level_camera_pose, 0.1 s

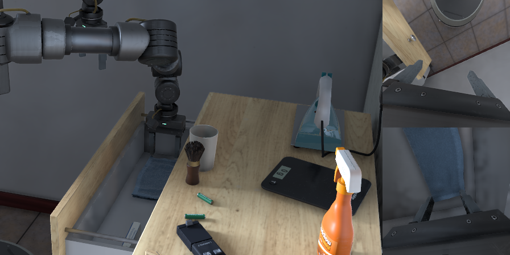R -31 950 1668, 0 100 0, -98 0 21, 64. L -262 715 1797, 0 100 0, -61 0 80, 110. Camera 1632, 2 46 89, 100 -5 0
R492738667500600500402500521064 L435679699500600500439500580110

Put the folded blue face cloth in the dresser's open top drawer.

R491727662500600500402500521064
